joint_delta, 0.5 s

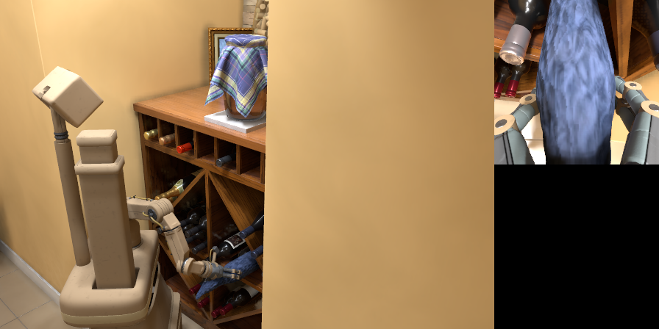R joints 132 63 92 71 63 -104, -63 -410 531, 45 -70 -55, -61 -69 39, 65, tips 0 -41 122, 10 41 123, -10 36 123. Torso joints 118. Camera -1456 -387 1603, 91 -5 -40, -6 -100 0

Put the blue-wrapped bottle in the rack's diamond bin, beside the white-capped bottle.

R385685292675498467485t500541487i500466493m500469492
